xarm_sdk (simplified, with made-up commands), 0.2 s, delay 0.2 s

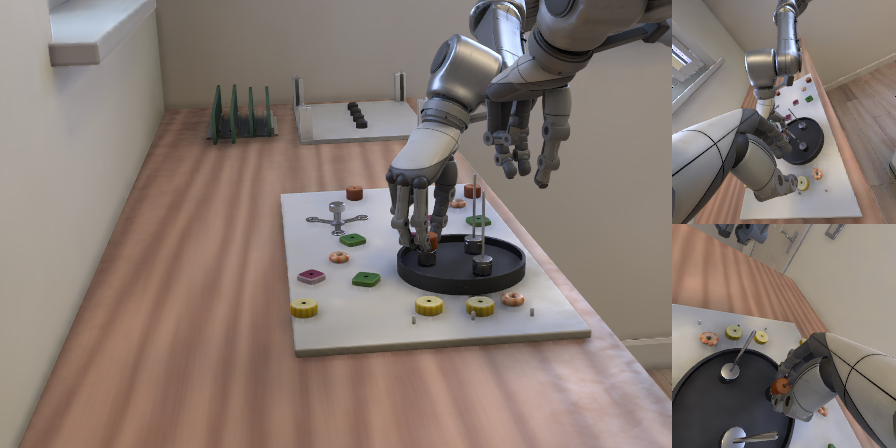R 627 -47 60, 0 0 -100, 70 71 0, 19, tips 16 32 134, 26 67 135, 7 67 135, -11 47 60. L 535 101 189, 0 0 -100, -34 94 0, 32, tips 15 -27 134, 26 -75 135, 7 -75 135, -11 -43 71. Base. Camera 824 1085 473, -7 -94 -32, -100 8 -3
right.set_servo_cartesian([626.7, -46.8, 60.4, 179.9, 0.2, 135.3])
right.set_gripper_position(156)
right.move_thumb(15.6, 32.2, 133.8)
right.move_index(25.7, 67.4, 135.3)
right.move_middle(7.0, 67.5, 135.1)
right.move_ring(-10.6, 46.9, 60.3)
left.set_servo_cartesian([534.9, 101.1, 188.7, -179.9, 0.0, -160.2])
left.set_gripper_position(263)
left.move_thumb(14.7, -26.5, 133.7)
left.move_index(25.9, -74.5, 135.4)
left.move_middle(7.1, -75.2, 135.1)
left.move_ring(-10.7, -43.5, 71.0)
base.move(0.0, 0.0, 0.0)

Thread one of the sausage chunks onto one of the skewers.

right.set_servo_cartesian([626.4, -47.2, 53.9, 180.0, 0.3, 135.0])
right.set_gripper_position(38)
right.move_thumb(15.0, 39.1, 132.3)
right.move_index(25.2, 64.3, 134.8)
right.move_middle(7.0, 64.4, 134.0)
right.move_ring(-10.6, 46.9, 60.4)
left.set_servo_cartesian([535.0, 101.2, 188.8, -179.9, 0.0, -160.2])
left.set_gripper_position(265)
left.move_thumb(14.5, -26.7, 133.8)
left.move_index(26.1, -74.5, 135.4)
left.move_ring(-10.7, -43.8, 71.5)
